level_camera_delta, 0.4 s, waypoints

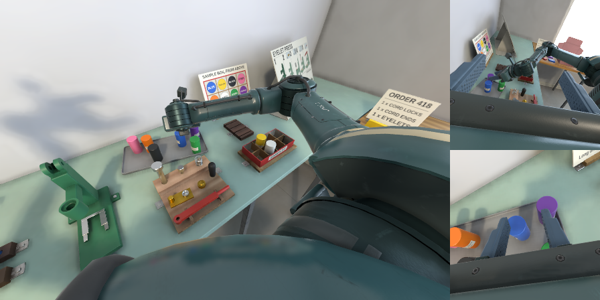R -160 351 492, -22 64 73, 96 0 28, 47. L -399 37 210, 82 7 57, 58 -7 -82, 110. Base. Head -36 45. Camera 467, 0 70 71, 100 0 0

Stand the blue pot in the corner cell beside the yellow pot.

R473519502500501501500 L500500500 B500500500 E503496
